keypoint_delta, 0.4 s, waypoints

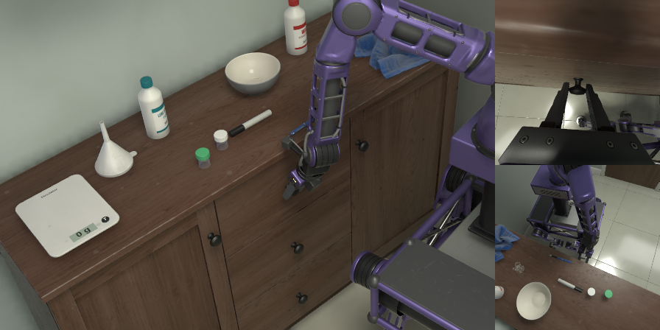R -20 1293 1334, -30 87 40, 79 -1 61, 32. Camera 1372, -7 66 74, 99 11 0

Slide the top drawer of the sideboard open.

R534500456526500519474500479
